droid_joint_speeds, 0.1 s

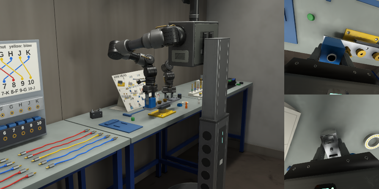R joints 73 34 -124 102 -49 -21 15, 407 -272 24, 0 0 -100, -66 -75 0, 40. L joints 79 14 -123 133 -70 -32 26, 287 155 120, 1 0 -100, -1 -100 0, 56. Torso joints 931. Base. Camera -867 1745 613, 60 -77 -22, -79 -61 -1

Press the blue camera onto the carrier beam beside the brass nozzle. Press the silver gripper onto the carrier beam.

[-0.01, 0.00, 0.00, -0.01, 0.01, 0.00, 0.00, 0.73, -0.01, 0.00, 0.00, -0.01, 0.00, -0.01, -0.01, 0.58, 0.004, 0.000, 0.000, 0.00]
